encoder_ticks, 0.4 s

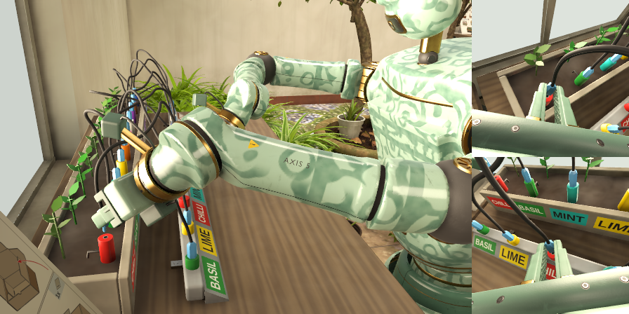R joints 116 22 -95 100 70 -65 80, 668 25 92, 66 39 -64, 51 -86 -1, 13. L joints 112 40 -81 64 119 -61 -5, 794 235 139, 59 -49 -64, -64 -77 -1, 13. Torso joints 135. Base. Camera 709 773 437, -17 -91 -37, -98 18 1
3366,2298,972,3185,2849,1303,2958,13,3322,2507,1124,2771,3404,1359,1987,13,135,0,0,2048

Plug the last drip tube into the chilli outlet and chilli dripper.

3357,2298,973,3182,2844,1311,2957,0,3315,2507,1126,2769,3407,1361,1981,0,135,0,0,2048
